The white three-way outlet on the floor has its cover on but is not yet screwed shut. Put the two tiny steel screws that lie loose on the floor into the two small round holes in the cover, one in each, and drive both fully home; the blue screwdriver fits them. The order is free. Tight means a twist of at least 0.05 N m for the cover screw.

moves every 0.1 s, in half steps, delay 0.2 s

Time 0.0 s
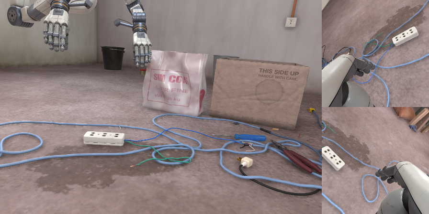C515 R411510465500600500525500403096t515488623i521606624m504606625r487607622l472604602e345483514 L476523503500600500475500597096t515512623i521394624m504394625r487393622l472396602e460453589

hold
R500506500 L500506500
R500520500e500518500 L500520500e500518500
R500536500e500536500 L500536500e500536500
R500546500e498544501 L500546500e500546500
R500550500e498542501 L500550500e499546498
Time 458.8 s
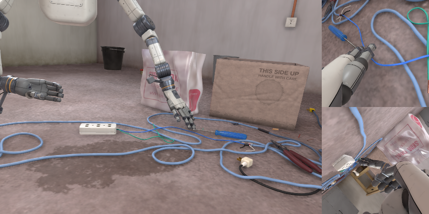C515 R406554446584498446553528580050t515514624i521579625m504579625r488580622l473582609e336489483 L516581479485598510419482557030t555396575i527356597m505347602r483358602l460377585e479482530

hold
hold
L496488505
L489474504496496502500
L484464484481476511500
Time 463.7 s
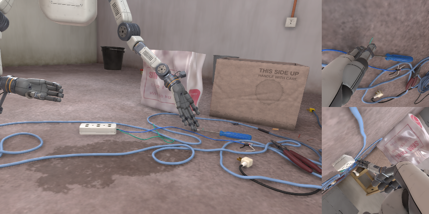C515 R406554446584498446553528580050t515514624i521579625m504579625r488580622l473582609e336488483 L544555461573500432495400495030t555396575i527356597m504347602r483358602l460377585e462490521

L507500496
L509498495
L509498495
L509500495
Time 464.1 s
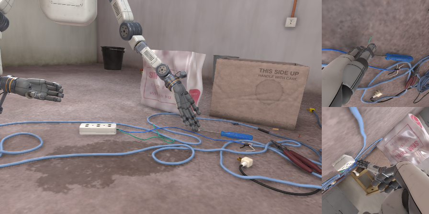C515 R406554446584498446553528580050t515514624i521579625m504579625r488580622l473582609e336488483 L545555460573499432494400495030t555396575i527356597m504346602r483358602l460377585e464489521

L509500495497498499500
L508500493
L507500496
L505502497e518478474
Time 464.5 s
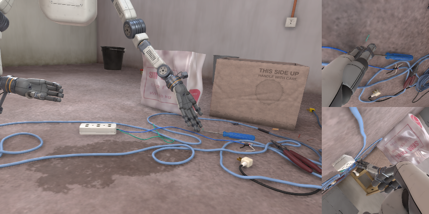C515 R406554446584498446553528580050t515514624i521579625m504579625r488580622l473582609e336488483 L546555459574498433494400496030t555396575i527356597m504346602r483358602l460377585e469486519

L509500500e516476466
L511494503501500497500e508484477
hold
hold
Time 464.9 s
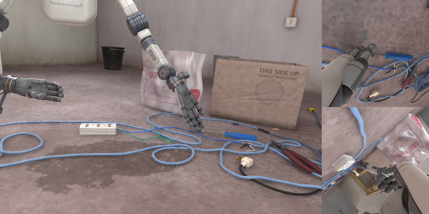C515 R406554446584498446553528580050t515514624i521579625m504579625r488580622l473582609e336489483 L549554459574497433493400496030t555396575i527356597m504346601r483358602l460377585e473482514

hold
L500502500
hold
L490506494501502502500e496508509
L481504490503506501500e489520529
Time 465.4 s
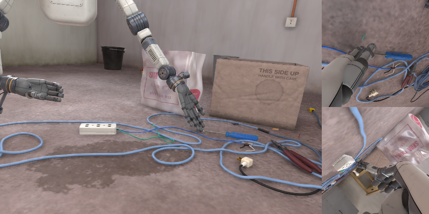C515 R406554446584497446553528580050t515514624i521579625m504579625r488580622l473582609e336489483 L549554459574497433493400496030t555396575i527356597m504346602r483358602l460377585e473481513

L487494493505508497500e479530541
L494486497504508495500e472530532
L494488501505508493500e467526518
L493492504506508494500e466522509
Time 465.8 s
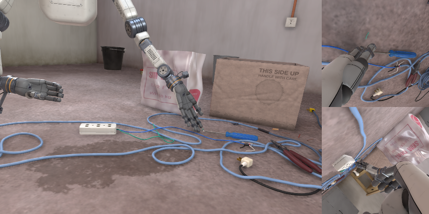C515 R406554446584498445553528580050t515514624i521579625m504579625r488580622l473582609e336488483 L546554458571498430492400494030t555396575i527356597m504346602r483358602l460377585e470485518

L490494503506508494500
L480488497508512493500
L461482492513522491500
L447472490517528489500
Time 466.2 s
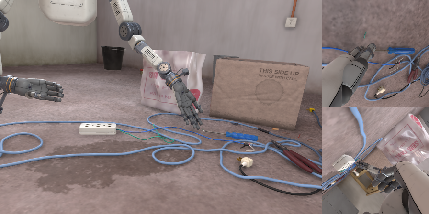C515 R406554446584498446553528580050t515514624i521579625m504579625r488580622l473582609e336489483 L543552457566499425488401491030t555396575i527356597m504346602r483358602l460377585e464490521

L436466487516530487500
L436460483513528486500
L434458479513530486500
L437460480513532486500e468510538
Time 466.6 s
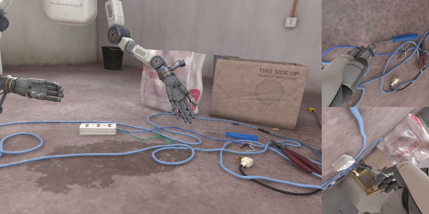C515 R406554446584498445553528580050t515514624i521579625m504579625r488580622l473582609e336489483 L531547455550504413477404483030t555396575i527356597m504346602r483358602l460377585e450495525

L435460481512534484500e478508544
L438462484512532484500e493504550
L443466483512532484500e511500553
L443468483511532483500e525498557
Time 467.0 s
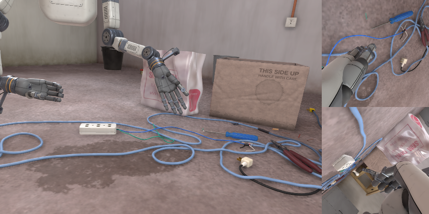C515 R406554446584498446553528580050t515514624i521579625m504579625r488580622l473582609e335489483 L516538451529509405463409480030t555396575i527356597m504346602r483358602l460377585e442498532

L443468483509532484500e533494555
L443468483510532485500e540490549
L447470486510530485500e535490535
L458478491508524489500e523492521
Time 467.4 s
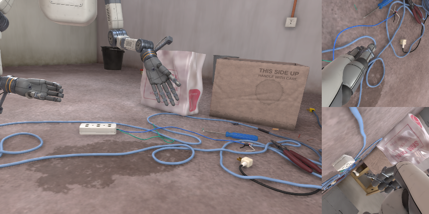C515 R406554446584498445553528580050t515514624i521579625m504579625r488580622l473582609e336489483 L503531447508515401448417483030t555396575i527356597m504346602r483358602l460377585e445497543

L479490495e509496509
Le504498503
hold
L502500499
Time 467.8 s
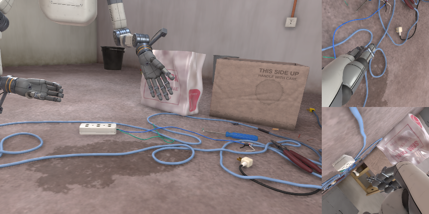C515 R406554446584498445553528580050t515514624i521579625m504579625r488580622l473582609e336488483 L496528445496520402440421487030t555396575i527356597m504346602r483358602l460377585e450496549

Lt502501500i500501502r500496495
Lt518516510i498508510m500506506r500497496
Lt522545528i496517517m500518515r501504503l502503503
Lt504574543i495532523m500532519r503519514l505508509
Lt462590541i496524516m499535516r504526517l509515514
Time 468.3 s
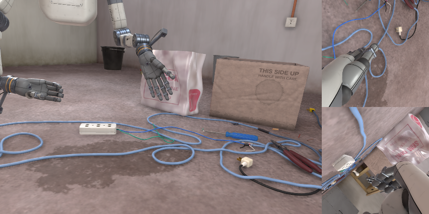C515 R406554446584498446553528580050t515514624i521579625m504579625r488580622l473582609e336488483 L496528445496520402440421487033t565404579i526361602m504350605r483358601l460377585e450496549

Lt441576523i498520511m499526510r503528514l509515513
Lm500516504r502517507
Lt475521497r501509503
Lt491507498l501502501
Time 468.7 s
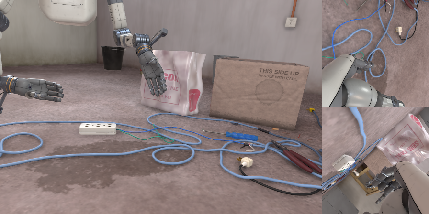C515 R406554446584498446553528580050t515514624i521579625m504579625r488580622l473582609e336488483 L496528445496520402440421487095t531500626i521392623m504388625r487388620l470392600e450496548

hold
Ll501500501
Ll501500500
hold
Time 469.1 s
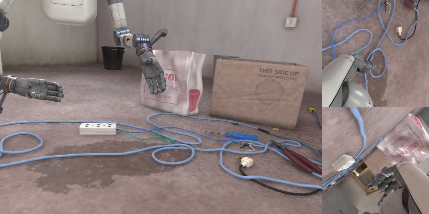C515 R406554446584498446553528580050t515514624i521579625m504579625r488580622l473582609e336488483 L496528445496520402440421487096t515512623i521395624m504393625r488393622l471396602e450496548

hold
hold
hold
hold
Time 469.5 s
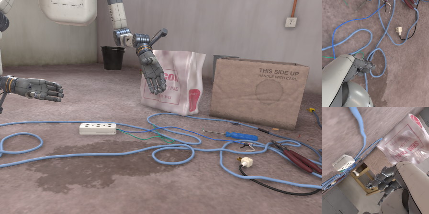C515 R406554446584498446553528580050t515514624i521579625m504579625r488580622l473582609e336488483 L496528445496520402440421487096t515512623i521395624m504393625r488393622l473399604e450496548

hold
hold
hold
hold
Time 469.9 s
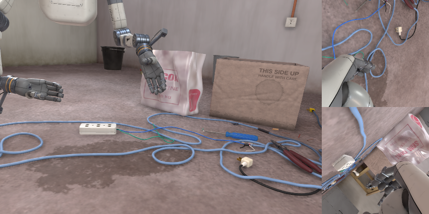C515 R406554446584498446553528580050t515514624i521579625m504579625r488580622l473582609e336488483 L496528445496520402440421487096t515512623i521395624m504393625r488393622l473399604e450496548

hold
hold
hold
hold
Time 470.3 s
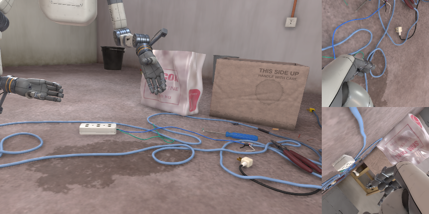C515 R406554446584498446553528580050t515514624i521579625m504579625r488580622l473582609e336488483 L496528445496520402440421487096t515512623i521395624m504393625r488393622l473399604e450496548

done
